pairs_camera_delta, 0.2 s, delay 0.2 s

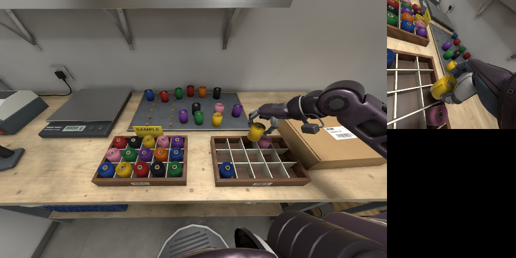R 226 -4 447, -6 63 78, -71 -57 41, 40, tips 13 12 105, 20 65 105, 5 65 105, -8 36 47, -18 35 43. Base. Camera 461, 0 -68 -73

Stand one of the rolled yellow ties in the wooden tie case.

position x=+1 y=+6 z=+6 rotation rx=-0.3 ry=+0.0 rz=-0.1 grip=-15 thumb thumb_x=+1 thumb_y=+16 thumb_z=-2 index index_x=-1 index_y=-8 index_z=-1 middle middle_x=+0 middle_y=-8 middle_z=-2 ring ring_x=+0 ring_y=-1 ring_z=+0 little little_x=+0 little_y=+0 little_z=+0 | base forward=+0 left=+0 turn_left=+0.0
